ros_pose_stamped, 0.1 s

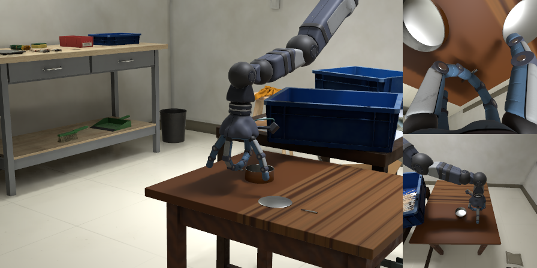R 540 -61 55, 6 -1 -100, 100 0 6, 0, tips 0 -8 132, 89 0 145, 0 6 133, -90 0 145. Base. Camera 1733 753 484, -77 -60 -22, -62 79 0
pose: {position: {x: 0.5401, y: -0.0606, z: 0.0547}, orientation: {x: 0.707, y: 0.706, z: 0.019, w: 0.024}}
gripper: {position: 0.0000}
thumb: {thumb_x: 0.0000, thumb_y: -0.0082, thumb_z: 0.1323}
index: {index_x: 0.0894, index_y: 0.0003, index_z: 0.1448}
middle: {middle_x: 0.0000, middle_y: 0.0063, middle_z: 0.1332}
ring: {ring_x: -0.0898, ring_y: 0.0000, ring_z: 0.1455}
base: {forward: 0.0000, left: 0.0000, turn_left: 0.000}

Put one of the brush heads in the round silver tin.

pose: {position: {x: 0.5322, y: -0.0560, z: 0.0537}, orientation: {x: 0.708, y: 0.707, z: 0.001, w: 0.002}}
thumb: {thumb_x: 0.0000, thumb_y: 0.0007, thumb_z: 0.1250}
index: {index_x: 0.0895, index_y: 0.0003, index_z: 0.1447}
middle: {middle_x: 0.0000, middle_y: -0.0055, middle_z: 0.1249}
ring: {ring_x: -0.0897, ring_y: 0.0000, ring_z: 0.1455}
base: {forward: -0.0002, left: -0.0002, turn_left: 0.000}
